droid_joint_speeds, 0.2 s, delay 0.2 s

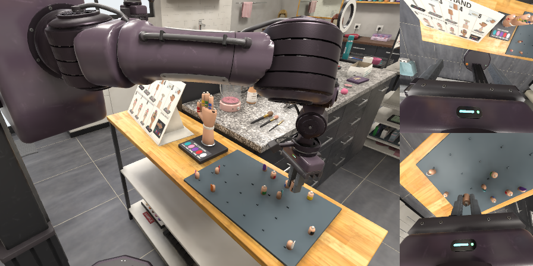R joints 96 64 -120 82 -66 6 -41, 479 -449 964, 0 0 -100, 51 86 0, 16. L joints 154 40 -136 108 -79 43 143, 441 243 1279, 0 0 -100, 0 -100 0, 110. Torso joints 859. Base. Camera -78 -618 1437, 61 61 -51, 71 -71 1

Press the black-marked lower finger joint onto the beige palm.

[0.02, -0.39, 0.34, 0.23, -0.33, -0.05, 1.28, 1.00, 0.01, 0.01, 0.00, 0.01, 0.00, 0.00, 0.00, 0.00, 0.000, 0.000, 0.000, 0.00]
